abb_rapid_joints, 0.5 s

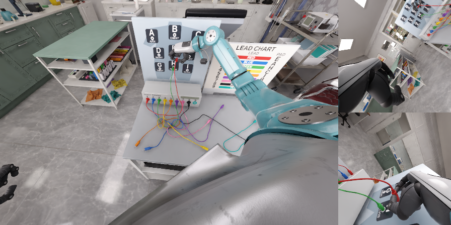R joints 44 49 -8 83 74 -64 -49, 607 -410 279, 46 -4 -89, 66 68 31, 1, tips 18 36 105, 18 58 108, 6 45 63. L joints -9 21 29 128 63 -61 -45, 429 338 182, 55 -6 -83, -71 50 -50, 13, tips 18 -27 107, 17 -67 108, 7 -43 74. Torso joints 349. Base. Head -33 52. Camera 117 -41 598, 51 -34 -79, -55 -84 0
T_ROB_R: MoveAbsJ [44.2,48.7,-8.1,83.4,73.9,-64.4,-48.8], vmax, fine, tool0;
T_ROB_R: g_MoveTo 0.7;
T_ROB_R: Set_thumb [17.5,35.6,105.2];
T_ROB_R: Set_index [18.4,57.7,107.6];
T_ROB_R: Set_middle [6.5,44.9,62.8];
T_ROB_L: MoveAbsJ [-8.9,20.5,29.0,128.1,63.2,-60.7,-45.3], vmax, fine, tool0;
T_ROB_L: g_MoveTo 12.6;
T_ROB_L: Set_thumb [17.9,-27.4,106.7];
T_ROB_L: Set_index [17.2,-66.8,107.8];
T_ROB_L: Set_middle [6.7,-43.2,73.6];
Set_torso [348.8];
Set_base [0.0,0.0,0.0];
Set_head [-33.3,52.0];

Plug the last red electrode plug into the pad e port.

T_ROB_R: MoveAbsJ [54.1,43.9,-11.1,68.7,78.6,-67.5,-61.8], vmax, fine, tool0;
T_ROB_R: g_MoveTo 0.0;
T_ROB_R: Set_thumb [19.5,50.6,96.7];
T_ROB_R: Set_index [21.4,42.7,98.1];
T_ROB_R: Set_middle [6.5,44.4,62.2];
T_ROB_L: MoveAbsJ [-8.8,20.5,29.0,127.9,63.3,-60.7,-45.4], vmax, fine, tool0;
T_ROB_L: g_MoveTo 12.5;
T_ROB_L: Set_thumb [17.8,-27.5,106.7];
T_ROB_L: Set_index [17.0,-66.6,107.8];
T_ROB_L: Set_middle [6.7,-43.2,73.7];
Set_head [-33.2,52.0];
